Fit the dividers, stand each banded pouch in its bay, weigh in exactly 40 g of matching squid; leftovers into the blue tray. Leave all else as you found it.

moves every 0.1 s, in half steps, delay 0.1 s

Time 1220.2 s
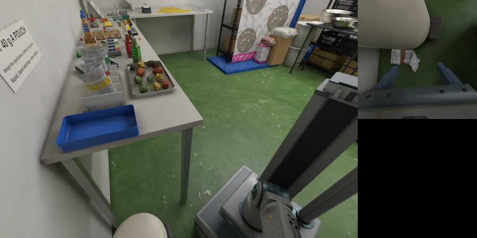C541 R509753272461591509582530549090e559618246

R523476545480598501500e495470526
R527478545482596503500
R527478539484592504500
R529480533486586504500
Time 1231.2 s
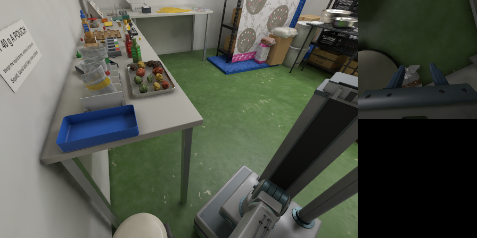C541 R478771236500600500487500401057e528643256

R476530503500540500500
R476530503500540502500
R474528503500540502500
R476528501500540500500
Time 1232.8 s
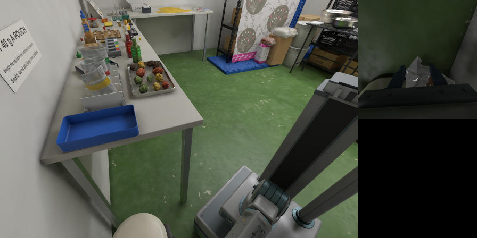C541 R463788237500600501418501442054e525670255

R498546502522510515500
R500544500516508510500
R500538502510504506500
R498534506
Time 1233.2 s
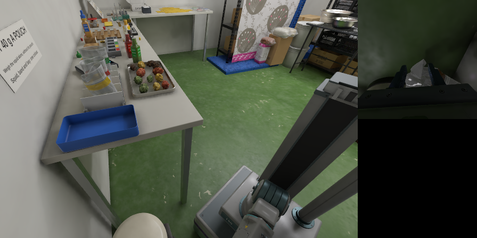C541 R463798237491598516414500448049e531683250

R500532504
R498530506
R498528504
R496520508
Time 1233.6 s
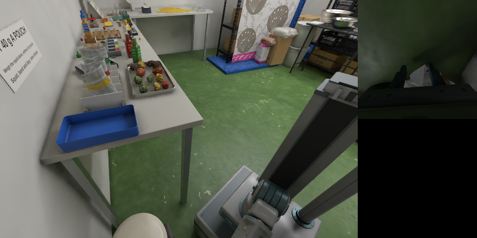C541 R463805238490598518414501449049e531691252

R496508510
R494500512
R496500510
R496500506
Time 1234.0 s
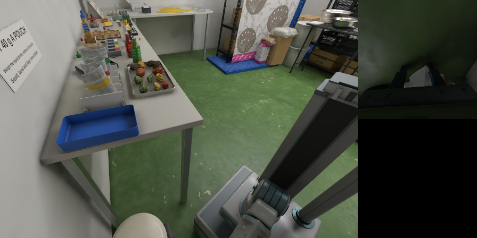C541 R462808240490598518414501449049e530693254

hold
R500500502
R500500502500500502460
R500500500500500502460
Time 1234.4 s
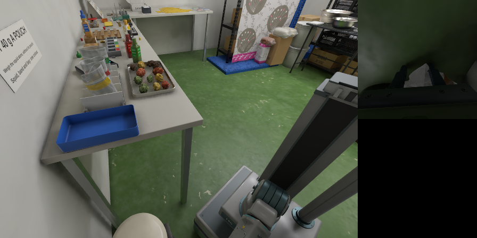C541 R461808241490598518414500449049e530693254

R500500500500500500464
hold
R500500500
hold
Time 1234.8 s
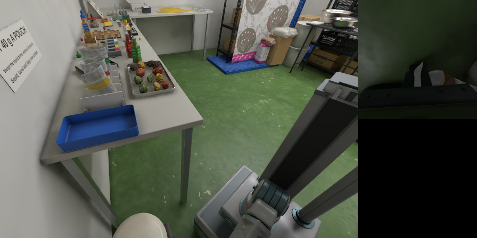C541 R461808241489598518414500449012e530693254

hold
hold
hold
hold
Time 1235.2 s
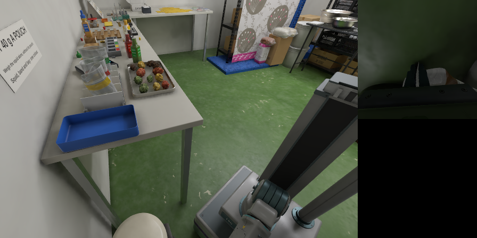C541 R461808241489598518414500449006e530693254

hold
hold
hold
hold
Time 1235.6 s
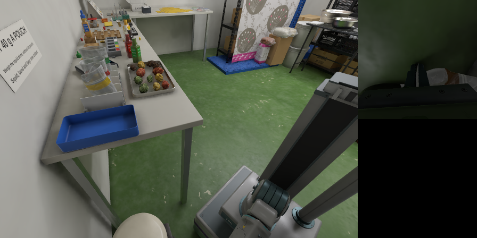C541 R461808241489598518414500449005e530693254

R512498494496494498500
R524494487492488494500
R532492483490486492500
R532494483490486492500
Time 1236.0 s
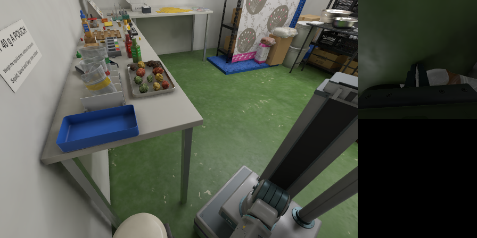C541 R463807240490598515416500446006e530690253

R532494485490486494500
R532494485490484492500
R532492485490484492500
R532492487490486492500
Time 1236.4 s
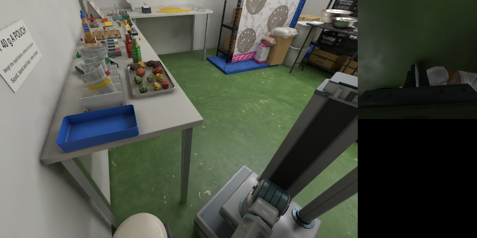C541 R470806237494600508422500437006e529683251

R532488489492486494500
R530482493492482494500
R532470499494478496500
R532458507498478496500
